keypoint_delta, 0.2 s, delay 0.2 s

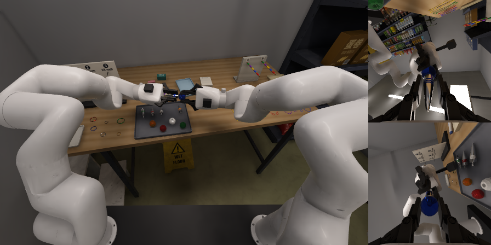R 8 466 570, -99 4 17, -1 97 -24, 33. L -57 467 582, 98 -4 -17, 15 -32 93, 30. Camera 644, 0 75 66, 100 0 0

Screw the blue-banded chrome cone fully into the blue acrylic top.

R501500500496538473503463526 L500500499500549492500452510
